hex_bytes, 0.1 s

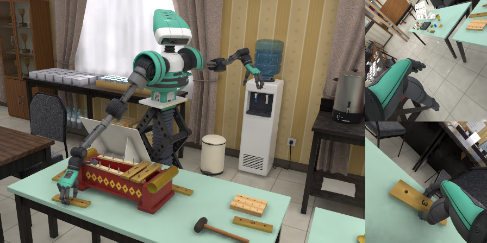R -496 852 1399, 1 100 0, -32 0 -95, 41, tips 15 20 124, 23 76 125, 7 76 125, -9 40 59, -21 40 53. L 450 415 2091, 0 100 1, -65 -1 76, 96, tips 15 12 123, 21 -106 124, 4 -106 125, -13 -107 122, -28 -104 102. Base. Camera 867, 1 30 95, 100 -4 0

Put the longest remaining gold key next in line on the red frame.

8017FF7648078007FFB9F800800800800800800800800800800800800800800800800800800800800800000800800800800800800800800800800800800800800800800800800
